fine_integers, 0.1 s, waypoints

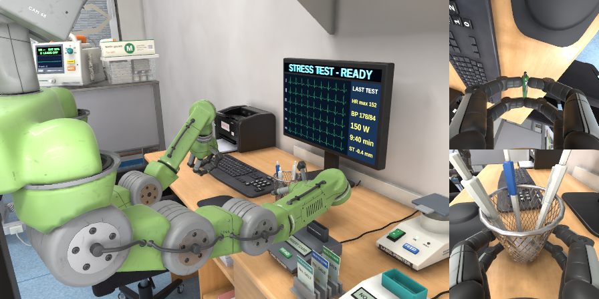R 704 193 45, 8 88 -47, 100 -8 0, 72, tips 18 -45 147, 18 43 146, -18 41 147, -18 -43 147. L 523 448 91, 13 40 -91, -96 -19 -22, 4, tips 18 11 130, 18 -9 130, -18 -6 130, -18 6 130. Camera 87 -686 544, 40 87 -30, 90 -43 -5
70363,19308,4536,-16327,-15031,-9869,7164,1843,-4480,14679,1842,4284,14645,-1842,4052,14664,-1842,-4275,14652,52312,44770,9083,-21495,16830,2071,438,1830,1124,13007,1842,-913,13038,-1842,-586,12962,-1842,581,12971

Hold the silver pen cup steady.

70324,19387,4475,-16437,-14890,-9836,5783,1843,-3562,14645,1842,2906,14511,-1842,2711,14489,-1842,-2850,14512,53259,42105,13083,-23096,15960,-697,0,1830,432,12667,1842,298,12346,-1842,207,12524,-1842,-318,12471
